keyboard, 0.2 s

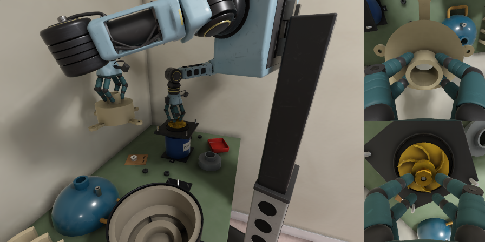R -41 372 880, 0 100 0, 65 0 -76, 31, tips 18 -24 131, 19 24 131, -19 21 130, -19 -21 130. L -261 198 679, 0 100 0, -46 0 -89, 30, tips 18 23 130, 19 -23 130, -19 -24 130, -19 24 130. Base. Camera 594, 0 40 91, 100 1 0

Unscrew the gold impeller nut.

R> a1 s1 thumb 0 -1 0 ring 0 -1 0 L> x15
